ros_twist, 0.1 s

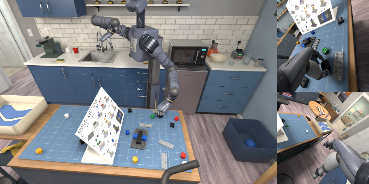R 373 11 447, 0 0 -100, 100 0 0, 96, tips 15 -12 123, 21 106 124, 4 106 125, -13 107 122, -28 104 102. L 112 508 32, 0 0 -100, -99 -13 0, 22, tips 15 -21 124, 15 -72 125, 6 -43 74, -10 -40 66, -22 -39 59. Base. Camera 599 1169 819, -33 -75 -57, -91 41 -1

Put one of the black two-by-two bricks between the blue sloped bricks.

right_twist: {linear: {x: 0.000, y: 0.000, z: 0.000}, angular: {x: 0.00, y: 0.00, z: 0.00}}
right_gripper: {position: 0.096}
right_thumb: {thumb_x: 0.000, thumb_y: 0.000, thumb_z: 0.000}
right_index: {index_x: 0.000, index_y: 0.000, index_z: 0.000}
right_middle: {middle_x: 0.000, middle_y: 0.000, middle_z: 0.000}
right_ring: {ring_x: 0.000, ring_y: 0.000, ring_z: 0.000}
right_little: {little_x: 0.000, little_y: 0.000, little_z: 0.000}
left_twist: {linear: {x: 0.000, y: 0.000, z: 0.000}, angular: {x: 0.00, y: 0.00, z: 0.00}}
left_gripper: {position: 0.016}
left_thumb: {thumb_x: 0.001, thumb_y: -0.009, thumb_z: 0.000}
left_index: {index_x: 0.001, index_y: 0.010, index_z: 0.000}
left_middle: {middle_x: 0.000, middle_y: 0.000, middle_z: 0.000}
left_ring: {ring_x: 0.000, ring_y: 0.000, ring_z: 0.000}
left_little: {little_x: 0.000, little_y: 0.000, little_z: 0.000}
cmd_vel: {linear: {x: 0.000, y: 0.000}, angular: {z: 0.00}}
